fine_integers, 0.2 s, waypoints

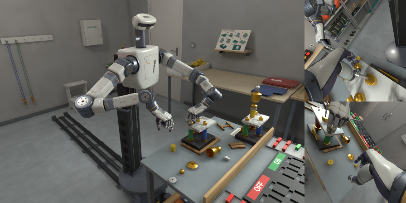R 402 -299 201, 0 0 -100, 96 26 0, 32, tips 15 14 125, 15 79 126, 7 44 74, -10 40 66, -21 39 59. L 485 -94 166, -8 -9 -99, 71 70 -12, 16, tips 18 -33 123, 23 -65 125, 6 -61 124, -10 -40 59, -21 -40 54. Base. Camera 870 -1145 775, -50 78 -38, 85 53 -3
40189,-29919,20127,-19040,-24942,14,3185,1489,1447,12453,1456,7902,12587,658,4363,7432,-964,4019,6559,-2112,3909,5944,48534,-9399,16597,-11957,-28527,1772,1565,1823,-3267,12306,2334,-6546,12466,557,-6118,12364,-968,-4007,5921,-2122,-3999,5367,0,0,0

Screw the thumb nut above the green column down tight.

40155,-29931,20212,-19043,-24946,-7,3263,1475,1460,12453,1503,7972,12581,660,4368,7365,-969,4017,6509,-2089,3902,5943,48364,-9506,16597,-19465,-23713,1375,36,1723,-6467,10806,2108,-4655,11765,557,-4718,11764,-970,-4108,5700,-2144,-4167,5142,-8,9,-1
